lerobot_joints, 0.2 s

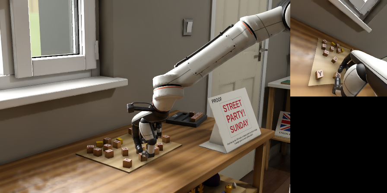R joints -27 24 102 -63 58 84, 649 171 773, 0 0 -100, 74 -67 0, 9, tips 24 45 155, 25 85 157, 9 64 89, -14 61 79, -31 59 72. Torso joints 349. Base. Camera 179 1162 1218, 42 -88 -21, -90 -43 1
{"j1.pos": -27.2, "j2.pos": 24.0, "j3.pos": 102.3, "j4.pos": -63.0, "j5.pos": 58.2, "j6.pos": 83.9, "grip.pos": 6, "thumb_x.pos": 24.3, "thumb_y.pos": 44.8, "thumb_z.pos": 155.1, "index_x.pos": 25.3, "index_y.pos": 85.3, "index_z.pos": 157.0, "middle_x.pos": 9.4, "middle_y.pos": 64.1, "middle_z.pos": 89.2, "ring_x.pos": -14.3, "ring_y.pos": 61.4, "ring_z.pos": 79.3, "little_x.pos": -31.2, "little_y.pos": 59.2, "little_z.pos": 72.1, "t1.pos": 349.4, "forward.pos": 0.0, "left.pos": 0.0, "turn_left.pos": 0.0}

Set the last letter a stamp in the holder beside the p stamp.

{"j1.pos": -27.2, "j2.pos": 24.0, "j3.pos": 102.3, "j4.pos": -63.0, "j5.pos": 58.2, "j6.pos": 83.9, "grip.pos": 6, "thumb_x.pos": 24.3, "thumb_y.pos": 45.2, "thumb_z.pos": 155.1, "index_x.pos": 25.4, "index_y.pos": 86.9, "index_z.pos": 157.0, "middle_x.pos": 9.4, "middle_y.pos": 63.0, "middle_z.pos": 97.6, "ring_x.pos": -14.2, "ring_y.pos": 58.8, "ring_z.pos": 87.0, "little_x.pos": -30.8, "little_y.pos": 57.1, "little_z.pos": 79.3, "t1.pos": 349.4, "forward.pos": 0.0, "left.pos": -0.1, "turn_left.pos": 0.0}
